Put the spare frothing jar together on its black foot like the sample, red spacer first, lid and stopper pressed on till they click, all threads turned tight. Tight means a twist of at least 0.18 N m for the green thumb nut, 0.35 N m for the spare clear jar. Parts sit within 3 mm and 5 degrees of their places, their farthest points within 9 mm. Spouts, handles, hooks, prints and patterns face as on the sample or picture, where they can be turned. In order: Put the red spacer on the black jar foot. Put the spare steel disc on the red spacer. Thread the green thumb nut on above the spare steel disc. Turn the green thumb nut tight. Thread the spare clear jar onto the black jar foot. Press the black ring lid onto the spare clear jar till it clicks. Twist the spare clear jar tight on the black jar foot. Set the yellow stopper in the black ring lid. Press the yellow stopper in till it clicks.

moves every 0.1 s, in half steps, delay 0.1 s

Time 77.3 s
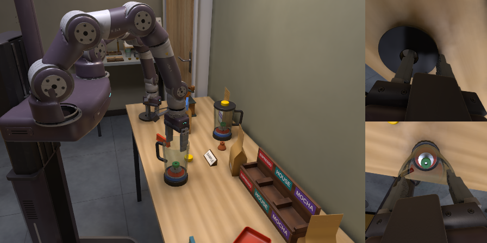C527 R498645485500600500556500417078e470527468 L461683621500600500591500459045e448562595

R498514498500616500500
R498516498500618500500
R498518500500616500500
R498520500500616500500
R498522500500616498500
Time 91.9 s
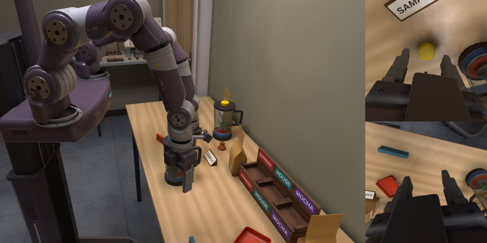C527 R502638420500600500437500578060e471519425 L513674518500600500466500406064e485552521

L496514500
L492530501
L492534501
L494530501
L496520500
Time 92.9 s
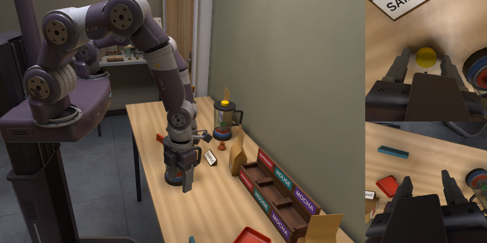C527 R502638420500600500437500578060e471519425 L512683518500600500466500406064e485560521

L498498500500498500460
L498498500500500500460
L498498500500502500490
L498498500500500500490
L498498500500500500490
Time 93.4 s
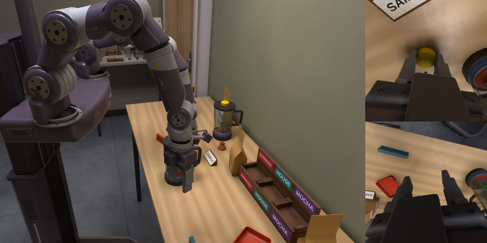C527 R502638420500600500437500578060e471519425 L512683518500600500466500406037e485560521

hold
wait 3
L498476502
L498452502
L498426500500502500500
L496408500
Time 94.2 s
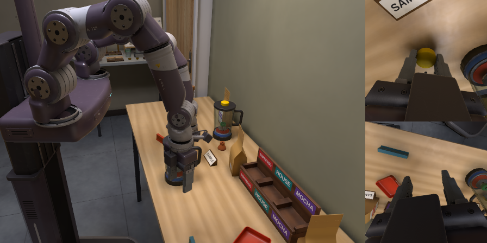C527 R502638420500600500437500578060e471519425 L512678518500600500466500406037e485555521

L496400500500504500500
L498398500500506502500
L498396500500506502500
L496396498500504502500
L493398493500504502500
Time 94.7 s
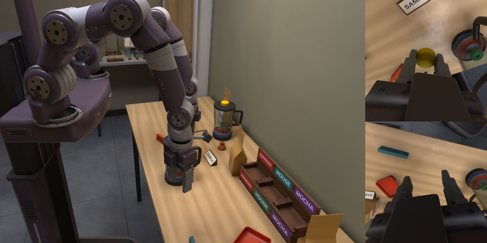C527 R502638420499600500437500578060e471519425 L512654518501600500463500407037e478532522

L490400483500506502500
L482410464500508502500
L474428444500508502500
L467458425500506500500
L459488414498506500500
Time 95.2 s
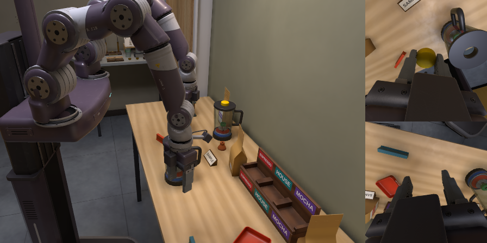C527 R502638420499600500437500578060e471519425 L508628510500600501457501410037e467514518

L457510412498506502500
L461522413498506502500
L469526431
L478522456498502500500
L486514477
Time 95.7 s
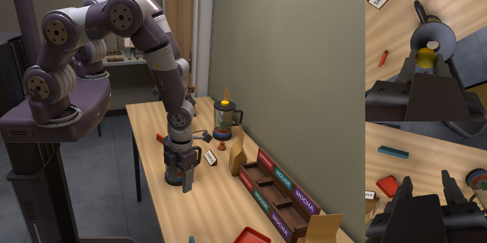C527 R502638420500600500437500578060e471519425 L499630488500600501453501412037e463515506

hold
hold
hold
L502510504
L506520503
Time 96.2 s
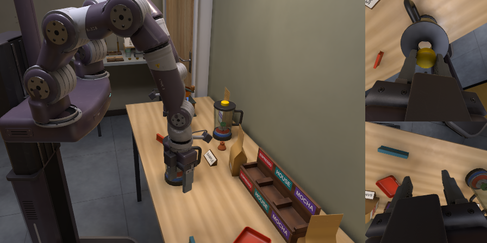C527 R502638420500600500437500578060e471519425 L498632485500600500453500412037e463516504

L506520503
L502514504
L498512502
L498512502
L498512500
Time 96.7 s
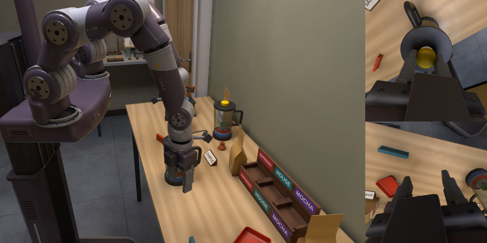C527 R502638420500600500437500578060e471519425 L499636486499600500453500412037e465520503

L498512500500500500515
hold
L498502502
hold
L496498502
L496494502
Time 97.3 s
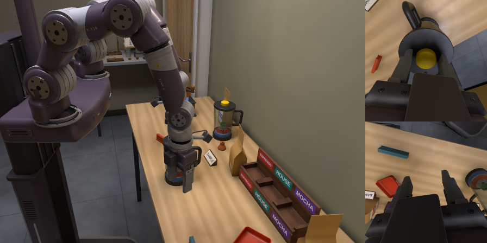C527 R502638420500600500437500578060e471519425 L499639486499600500453500412052e467522502

L496494502
hold
hold
L498498502500500500460
L498498502500500498460
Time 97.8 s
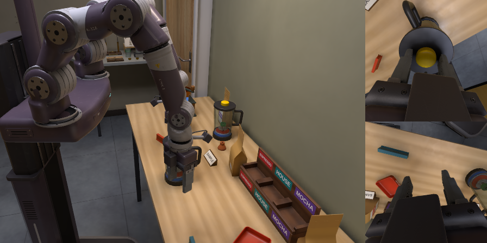C527 R502638420500600500437500578060e471519425 L499639486499600500453500412052e466521502

L498498500500500498460
L498498500500500500490
L498498502500500500490
L498498502500500500490
hold
hold
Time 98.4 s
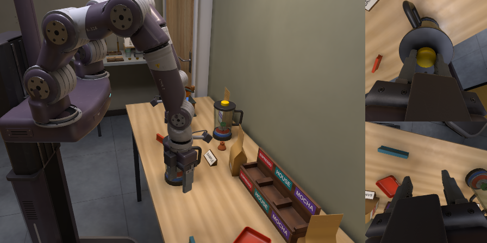C527 R502638420500600500437500578060e471519425 L499638486500600500453500412037e466521502

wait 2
L498502502
L498504502
L498506502
L498512502
L496514502
L498518502
L498522502
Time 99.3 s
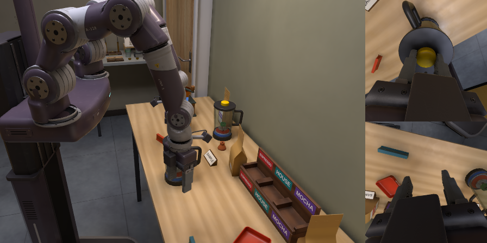C527 R502638420500600500437500578060e471519425 L499639486500600500453500412037e466522502

L498524502
L498526502
hold
hold
L498510502
L496498502
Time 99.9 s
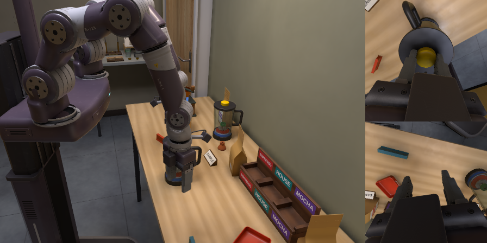C527 R501638420500600500437500578060e471519425 L499639486500600500453500412037e467522502

L498496502
hold
L496496502
hold
hold
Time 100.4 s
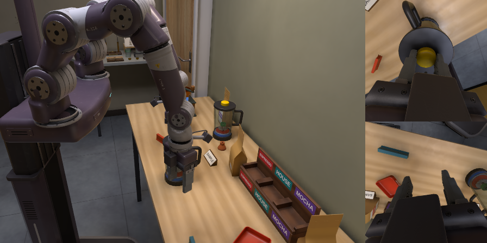C527 R502638420500600500437500578060e471519425 L499639486500600500453500412037e466522502

hold
L498494502
L498492502
hold
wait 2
L496496502
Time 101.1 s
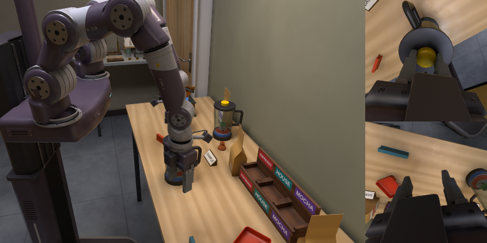C527 R502638420500600500437500578060e471519425 L499639486500600500453500412037e466521502

L496496502500500500519
L498496502
hold
hold
hold
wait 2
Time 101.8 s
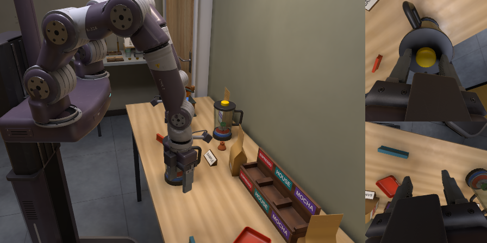C527 R502638420500600500437500578060e471519425 L499638486500600500453500412056e466521503

hold
L496502500
hold
hold
hold
L496482502
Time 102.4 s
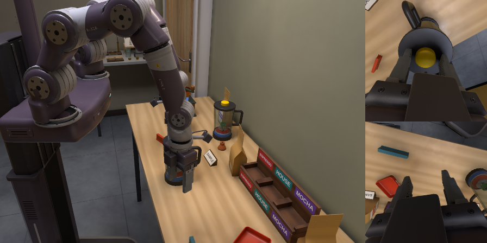C527 R502638420500600500437500578060e471519425 L499639486500600500453500412056e466522502

L496464502
L492444505
L487430507
L471428515
L458440522
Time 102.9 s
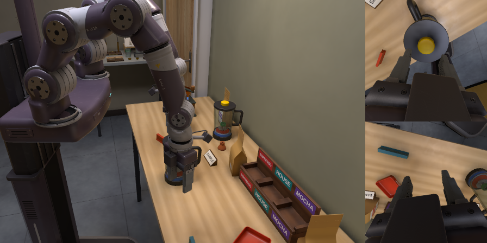C527 R502638420499600500437500578060e471519425 L497626487500600500453500412056e461513505

L462456522
L472472517
L485486510
hold
L498498500
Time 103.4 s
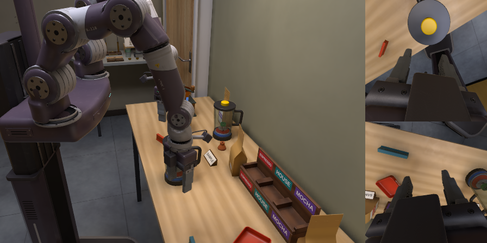C527 R502638420500600500437500578060e471519425 L490618491500600500453500412056e452504510

hold
hold
hold
hold
hold
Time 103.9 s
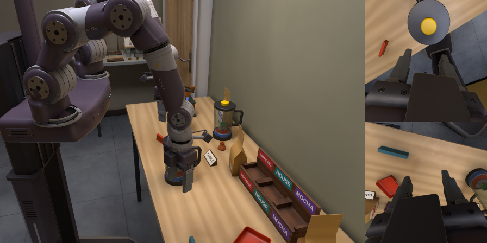C527 R502638420500600500437500578060e471519425 L490618491500600500453500412056e452504510

hold
hold
hold
hold
hold
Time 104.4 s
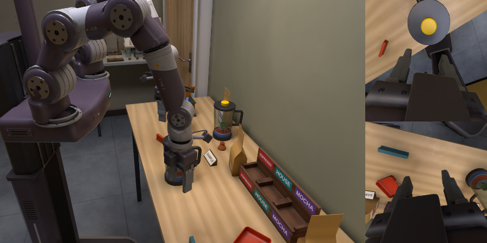C527 R502638420500600500437500578060e471519425 L490618491500600500453500412056e452504510

done
